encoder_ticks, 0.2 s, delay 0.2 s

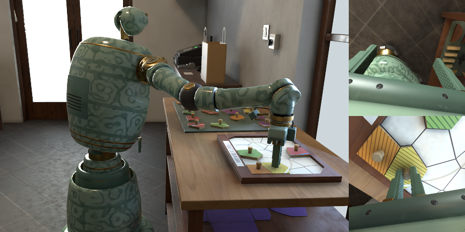R joints 130 116 -87 49 111 -126 -134, 100 -813 842, 0 -1 -100, 94 33 0, 14. L joints 0 -1 3 104 34 -107 71, 348 255 492, -1 0 -100, 65 -76 0, 110. Torso joints 172. Base. Camera -758 -1239 1243, 68 68 -28, 71 -70 2
3530,3363,1057,2604,3305,619,518,14,2052,2039,2085,3234,2438,833,2854,110,172,0,0,2048

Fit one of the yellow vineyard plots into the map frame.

3530,3366,1056,2610,3307,618,521,30,2052,2039,2085,3234,2439,833,2854,110,172,0,0,2048
